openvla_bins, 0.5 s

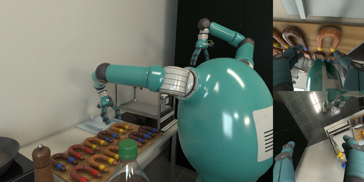R 415 -184 1235, -2 97 23, -83 11 -54, 126, tips 0 -75 146, 12 74 147, -12 74 147. L -133 168 1119, 40 89 -20, 60 -9 80, 82, tips 0 50 145, 12 -49 147, -12 -48 147. Base. Camera 504, 1 -97 -23

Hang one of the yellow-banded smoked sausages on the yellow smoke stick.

128 128 128 128 128 128 255 128 128 128 128 128 128 128 128 128 133 123 146 128 118 126 165 128 128 128 128 128 128 128 128 128 128 128 128
